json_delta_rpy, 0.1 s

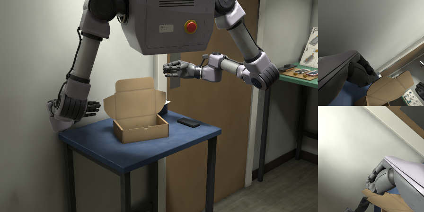R 388 -156 298, -9 100 4, 100 8 5, 0, tips 14 39 124, 21 48 125, 5 49 125, -11 51 122, -29 52 109. L 414 164 145, 9 -100 0, -100 -9 0, 0, tips 15 -41 124, 21 -51 125, 5 -50 125, -11 -51 122, -29 -52 109. Base. Camera -1458 590 796, 88 -34 -33, -36 -93 0

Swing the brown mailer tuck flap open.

{"right": {"position": {"x": -0.7, "y": 15.9, "z": 10.5}, "rotation": {"roll": 0.6, "pitch": -0.9, "yaw": 2.8}}}
